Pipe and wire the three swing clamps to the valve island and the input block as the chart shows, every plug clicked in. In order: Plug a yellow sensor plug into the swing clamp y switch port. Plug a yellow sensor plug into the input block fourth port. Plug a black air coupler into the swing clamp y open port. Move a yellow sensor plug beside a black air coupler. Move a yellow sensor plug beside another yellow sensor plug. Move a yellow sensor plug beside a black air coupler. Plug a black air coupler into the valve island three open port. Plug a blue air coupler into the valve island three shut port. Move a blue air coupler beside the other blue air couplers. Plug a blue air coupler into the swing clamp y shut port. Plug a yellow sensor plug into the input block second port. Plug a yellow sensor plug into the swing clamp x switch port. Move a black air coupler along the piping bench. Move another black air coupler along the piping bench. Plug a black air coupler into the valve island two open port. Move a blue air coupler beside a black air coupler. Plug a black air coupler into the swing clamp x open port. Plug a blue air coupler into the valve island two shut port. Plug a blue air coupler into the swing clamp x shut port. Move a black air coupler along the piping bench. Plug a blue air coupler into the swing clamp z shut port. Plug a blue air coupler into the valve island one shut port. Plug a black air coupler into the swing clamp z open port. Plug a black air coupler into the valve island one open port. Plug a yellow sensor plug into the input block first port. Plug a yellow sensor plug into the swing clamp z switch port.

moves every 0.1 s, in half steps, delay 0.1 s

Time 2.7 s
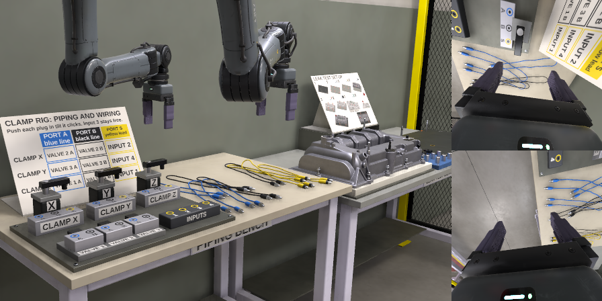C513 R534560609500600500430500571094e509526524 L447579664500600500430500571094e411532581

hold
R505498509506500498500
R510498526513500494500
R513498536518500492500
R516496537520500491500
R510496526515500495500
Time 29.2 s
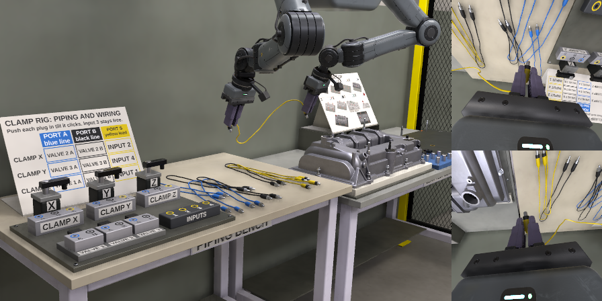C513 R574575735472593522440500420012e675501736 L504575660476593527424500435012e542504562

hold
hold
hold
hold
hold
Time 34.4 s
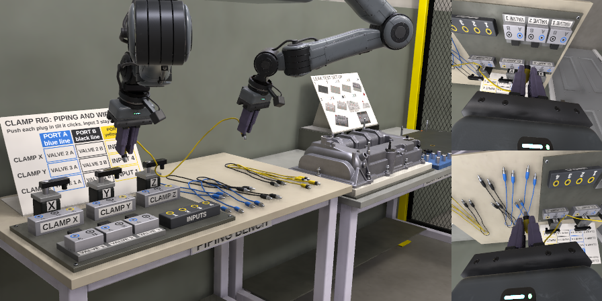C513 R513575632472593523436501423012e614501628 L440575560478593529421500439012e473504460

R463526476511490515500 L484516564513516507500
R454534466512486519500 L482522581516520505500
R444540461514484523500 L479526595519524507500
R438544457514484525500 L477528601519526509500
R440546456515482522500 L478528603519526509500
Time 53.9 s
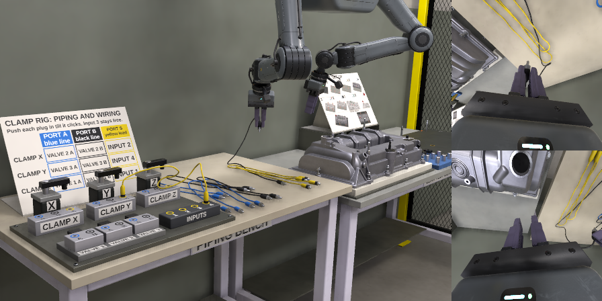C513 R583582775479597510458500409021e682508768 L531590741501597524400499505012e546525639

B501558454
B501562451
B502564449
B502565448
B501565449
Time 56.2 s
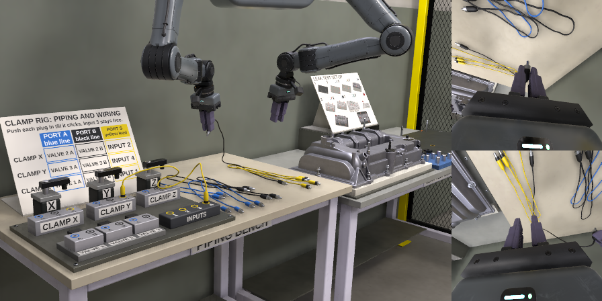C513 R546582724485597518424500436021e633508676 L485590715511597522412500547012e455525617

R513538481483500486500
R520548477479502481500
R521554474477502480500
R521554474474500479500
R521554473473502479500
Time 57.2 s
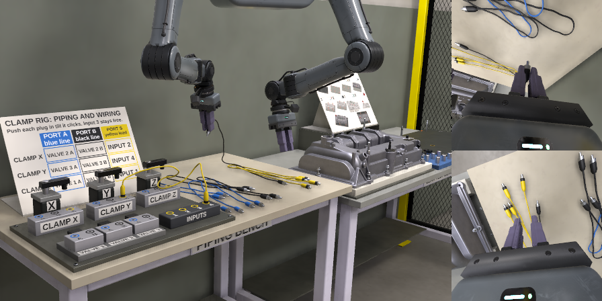C513 R557609711520595475423500437021e604521666 L485590715511597522412499547012e455525617

R520548477474502479500
R518544478478502482500
R514534483483500486500
R509522489489500491500
R505510494494500495500
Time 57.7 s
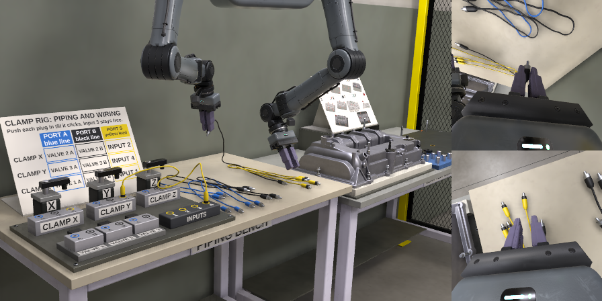C513 R562622704536582455422500438021e594527673 L485590715511597522412499547012e455525617

hold
hold
hold
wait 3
R512508486494500495500
R526516469491500492500
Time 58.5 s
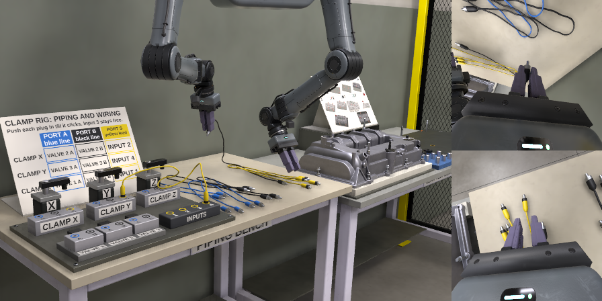C513 R562623704537580453422500438021e592528675 L485590715511597522412500547012e455525617

R532518461489502491500
R534520460486502490500
R525520471491500492500
R515520481494500495500
R509520489
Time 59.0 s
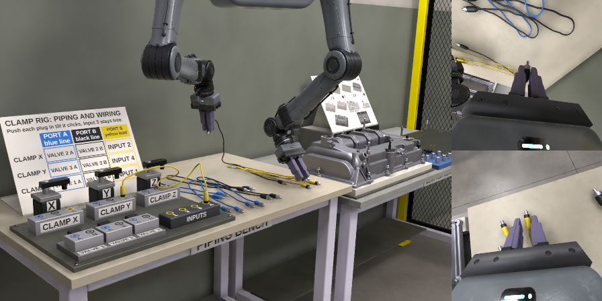C513 R570628695543572445421500438021e592528675 L485590715511597522412500547012e455525617

R503520497500500500479
R500514500
hold
hold
hold
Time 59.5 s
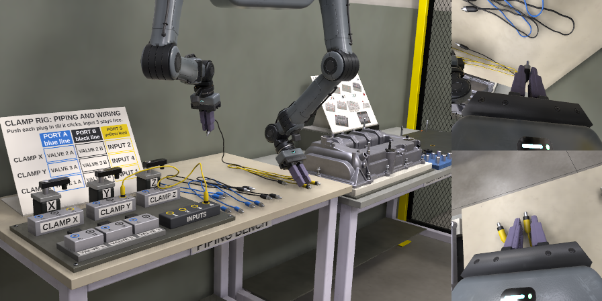C513 R571632693544571444421500438021e590529677 L485590715511597522412499547012e455525617

hold
hold
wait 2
R500498500
R500492500
R502476499
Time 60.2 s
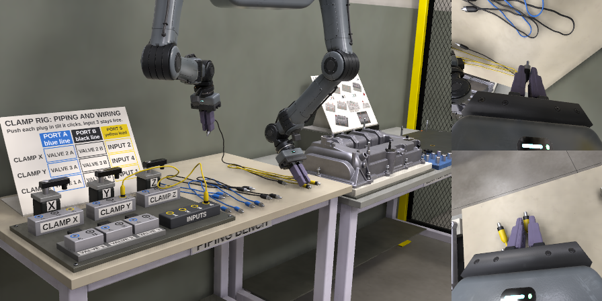C513 R571632693544571444421500438012e590529677 L485590715511597522412500547012e455525617

R502458499
R497448499
R492448496
R481460487499502498500
R469474476499504498500e486494477
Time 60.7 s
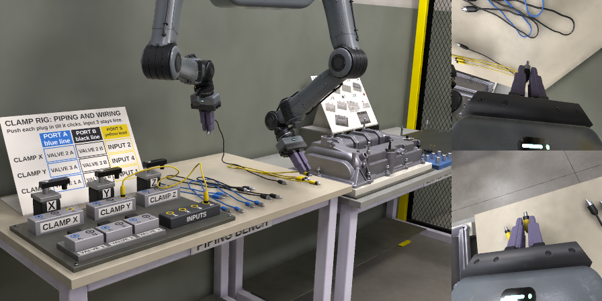C513 R570620692543571445421500439012e595526670 L485590715511597522412500547012e455525617

R455490464498506501500
R444504457498506501500
R439510454500508500500
R439510454500508500500
R447512458501506502500
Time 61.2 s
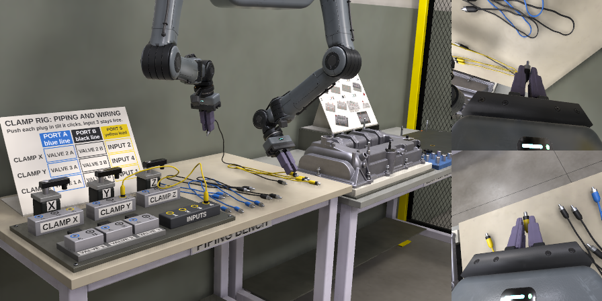C513 R556619681540571442417500444012e589526666 L485590715511597522412499547012e455525617

R456518468501506502500
R472522477
R486524488
R494530495
R497534499
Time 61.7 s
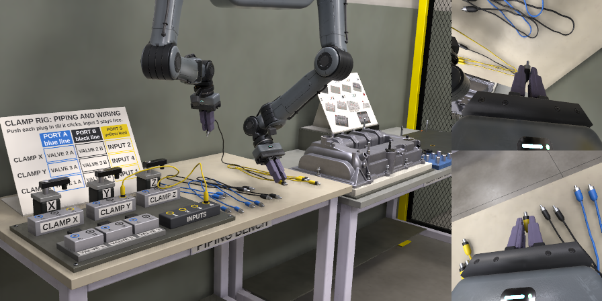C513 R548625675538571440416500446012e583527667 L485590715511597522412500547012e455525617

R498534501
R501530502
R501518502
hold
hold
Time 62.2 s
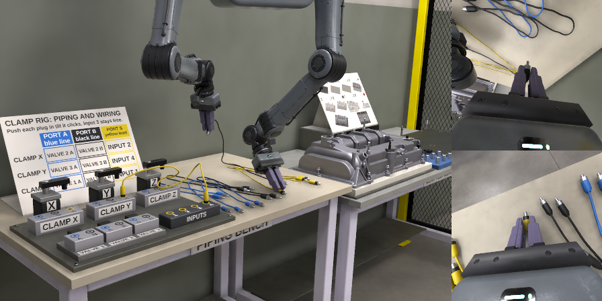C513 R547632675538571440416500446012e579529672 L485590715511597522412499547012e455525617

hold
R502500499500500500514
R500500500500500500508
hold
hold
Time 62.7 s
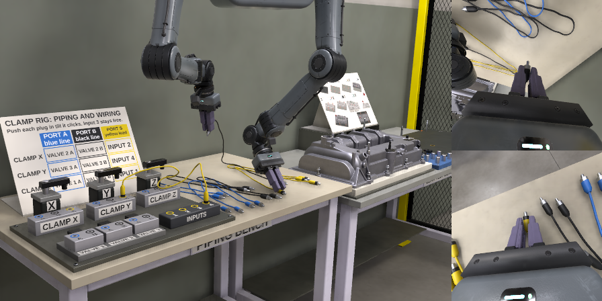C513 R547632675538571440416500446016e579529672 L485590715511597522412500547012e455525617

hold
hold
hold
hold
hold
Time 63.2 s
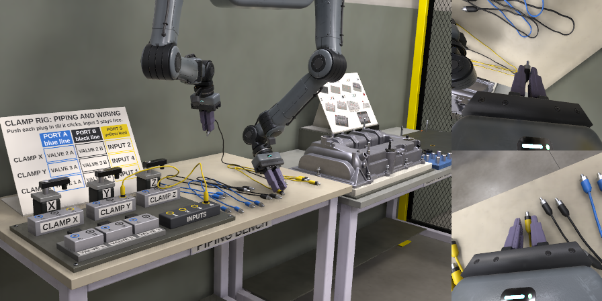C513 R547632675538571440416500446020e579529672 L485590715511597522412500547012e455525617

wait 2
R500498500
R500488500
R502470499
R506460506500498500500
R513462521502494499500
R525474545503488503500
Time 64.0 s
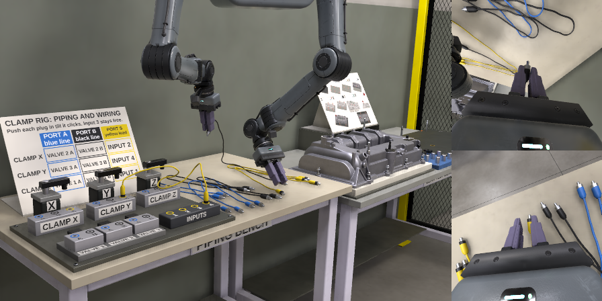C513 R548625676538571441416500445020e582527669 L485590715511597522412500547012e455525617

R541490569506480505500
R550498585506474505500
R550500591506474506500
R549500589506474506500
R550500587506474506500
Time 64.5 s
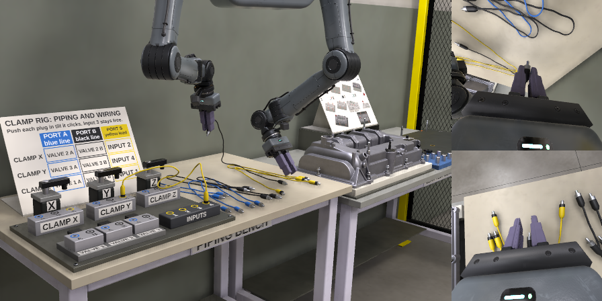C513 R560623697546576454430499429020e591528675 L485590715511597522412499547012e455525617

R543498577506478506500
R533498557505484503500
R519500534503490501500
hold
R501500502500498500500
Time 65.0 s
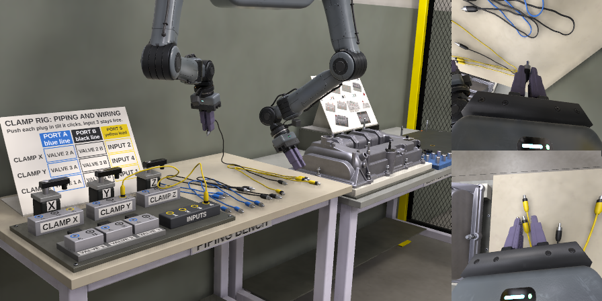C513 R569623713549580465442500419020e598528683 L485590715511597522412500547012e455525617

hold
hold
hold
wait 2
R517508486499500496500
R532516475495500491500
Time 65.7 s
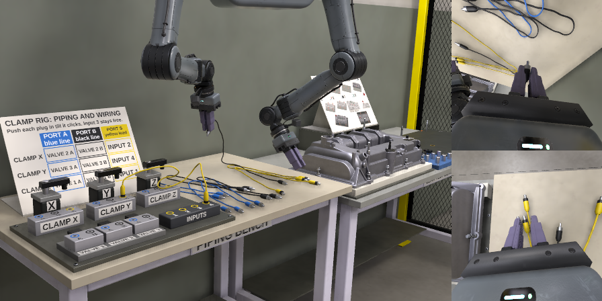C513 R569623713549580465442500418020e598529683 L485590715511597522412500547012e455525617

R542520468492500488500
R541522470490500488500
R530522476493500490500
R519520486496500495500
R508520493
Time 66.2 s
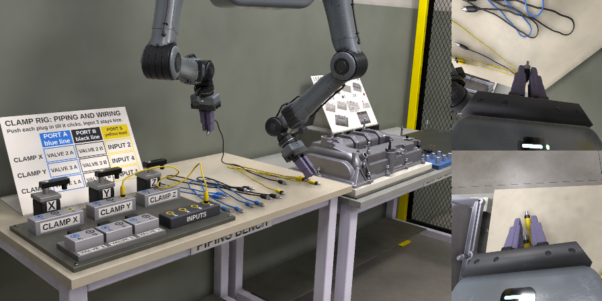C513 R579628705557572460442500418020e599529685 L485590715511597522412500547012e455525617

R505520496499500498480
R501514497
hold
hold
hold
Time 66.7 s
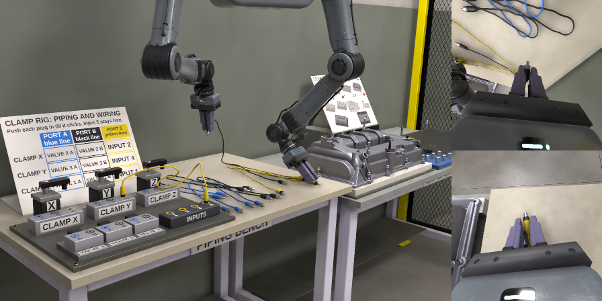C513 R580632704558571460442500418013e597529687 L485590715511597522412499547012e455525617

hold
hold
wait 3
Re496502508
hold
R499500503e495502510
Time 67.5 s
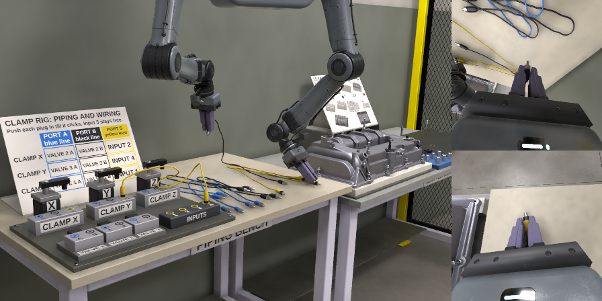C513 R580632704558571460443501418012e597529687 L485590715511597522412500547012e455525617

Re495502506
R500494500
R500474500
R500454500
R503446501
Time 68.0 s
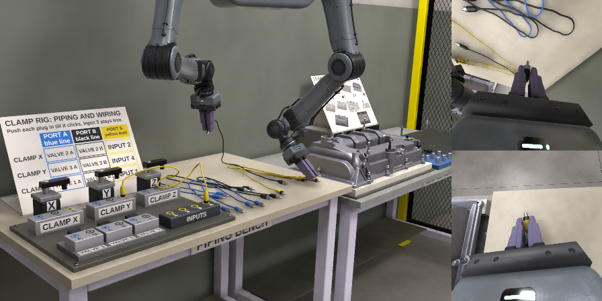C513 R580628704558571460442500418012e597529686 L485590715511597522412500547012e455525617

R506448506500498500500
R515462522500492500500e504496486
R527482538499488498500
R531502551499488498500
R533518552500486500500
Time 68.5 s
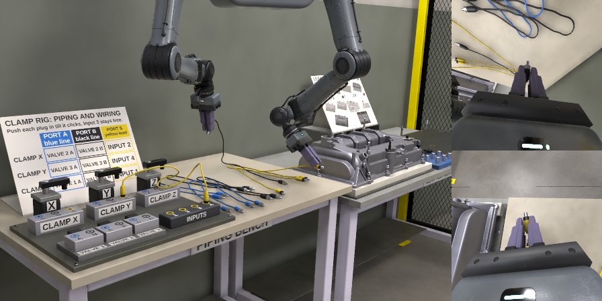C513 R584619710560571463448500415012e600527681 L485590715511597522412499547012e455525617

R525526538500490500500
R512528519500494500500
R502532508
R501534504
R501534502
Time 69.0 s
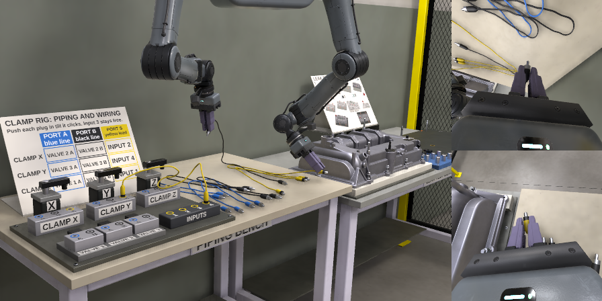C513 R589627717563570467454500411012e602529692 L485590715511597522412499547012e455525617

R500532500
R500520500
hold
hold
hold
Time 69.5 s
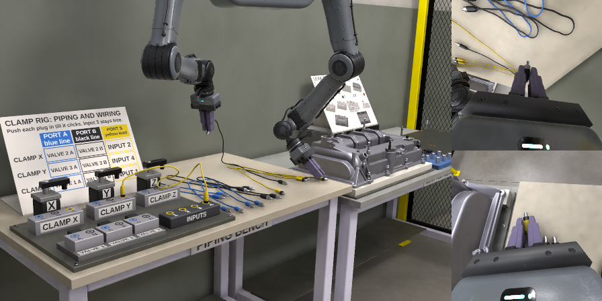C513 R589632718563571468454501411012e600529697 L485590715511597522412500547012e455525617

R500500500500500500514
R500500500500500500509
hold
hold
hold
hold
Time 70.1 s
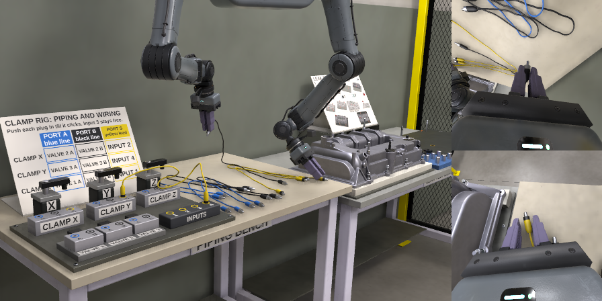C513 R589632718563571468454500411025e600529697 L485590715511597522412500547012e455525617

hold
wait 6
R500498500
R500488500
R500470500
R492462500
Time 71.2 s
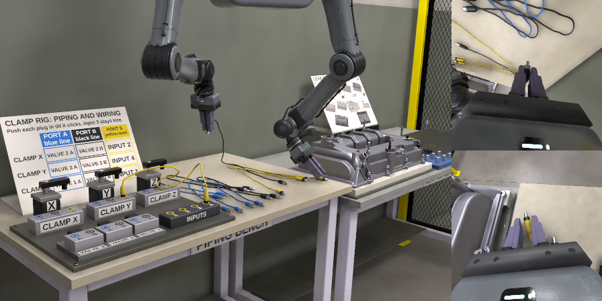C513 R589630718563571468454500411021e600529696 L485590715511597522412500547012e455525617

R477464501501500502500
R451474505502502506500
R425488509505506509500
R407496512507506510500
R403498512506506511500
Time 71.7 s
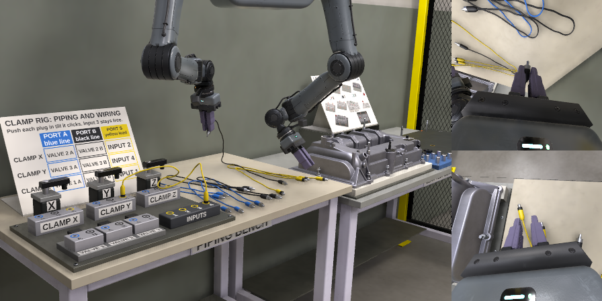C513 R576623719558575468451500413021e598530690 L485590715511597522412500547012e455525617

R415500510505504509500
R437500507504504507500
R463500503
R486500502
R498500501501500502500
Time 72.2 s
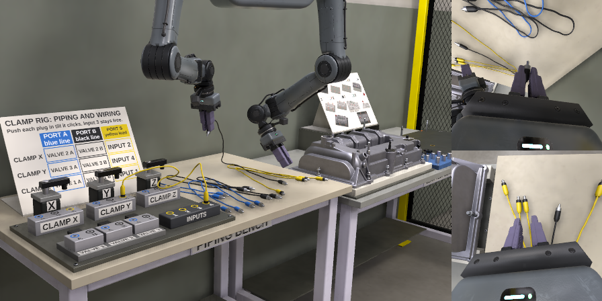C513 R558623721552580469448500415021e588532693 L485590715511597522412499547012e455525617

hold
hold
hold
hold
hold
R512508490496500495500
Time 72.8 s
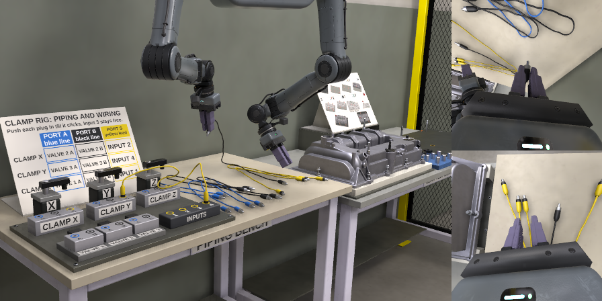C513 R558623721551580469448500415021e588532692 L485590715511597522412500547012e455525617

R521516481494498487500
R528520476491498486500
R529522478491498486500
R520522485494498489500
R508520491
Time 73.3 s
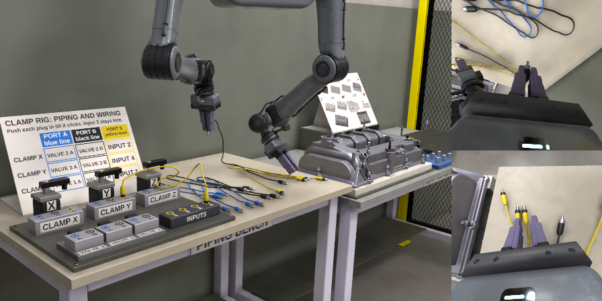C513 R565628716560572465450500414021e586532695 L485590715511597522412500547012e455525617

R501518497
R502518499
R503512503
R504504505500500500500
R510500499
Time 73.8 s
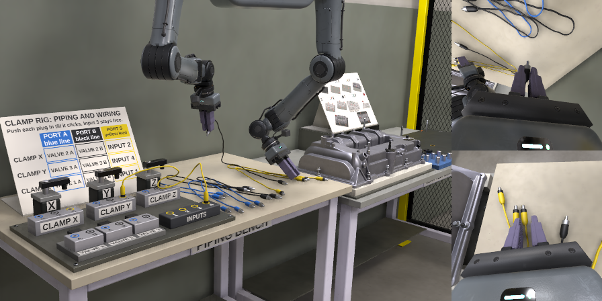C513 R565632716561571465450500414021e585532699 L485590715511597522412499547012e455525617

R517498493
R518500490
R516500491500500500479
R510502493
R505504496
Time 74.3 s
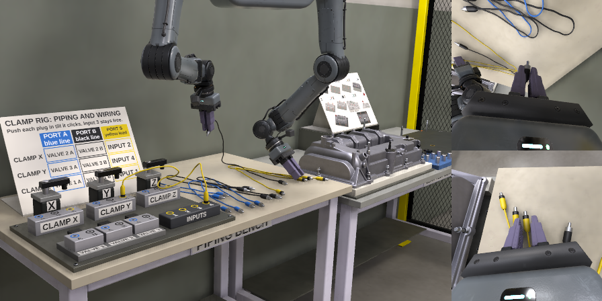C513 R569632714561571465450501414021e588532697 L485590715511597522412500547012e455525617

hold
hold
hold
hold
hold
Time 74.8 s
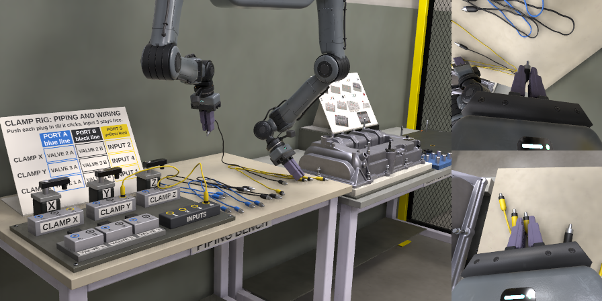C513 R570632714561571465450500414012e588532698 L485590715511597522412500547012e455525617

hold
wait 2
R500498500
R500492500
R500474500
R499456498
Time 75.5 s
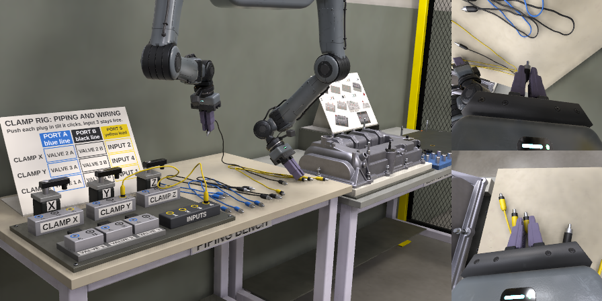C513 R569632714561571465450500414012e588532697 L485590715511597522412500547012e455525617

R493456492499506498500
R484464482499512498500
R472480471500518500500
R463498461500524500500
R457506457499526498500
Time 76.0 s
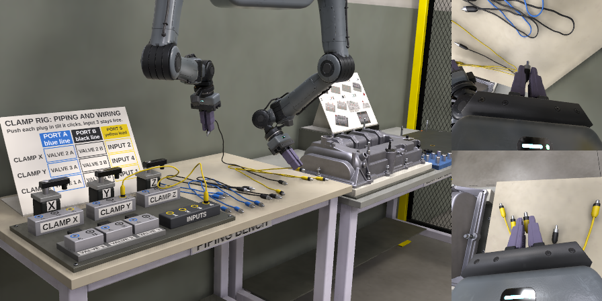C513 R566622710558571460442500418012e589531687 L485590715511597522412500547012e455525617

R455506458500528500500
R457504457500528500500
R457506457500528500500
R458510459500526500500
R464512465501522502500
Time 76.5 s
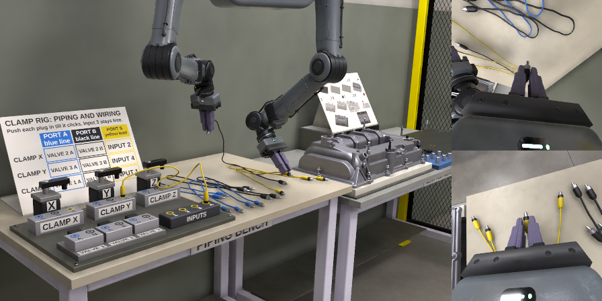C513 R554623698545571446423501437012e581531680 L485590715511597522412500547012e455525617

R476518478501514502500
R491526490500508500500
R497532499
R498532501
R500520500
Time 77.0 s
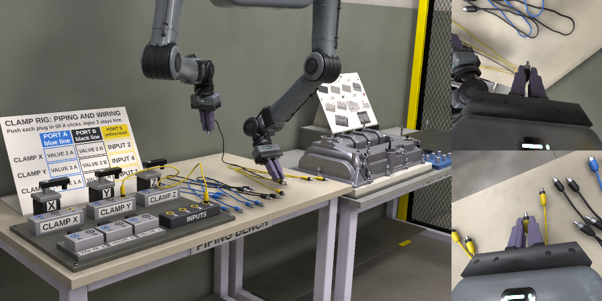C513 R548630693538571440416500446012e577531681 L485590715511597522412499547012e455525617

hold
hold
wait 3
R500500500500500500515
R500500500500500500509
hold
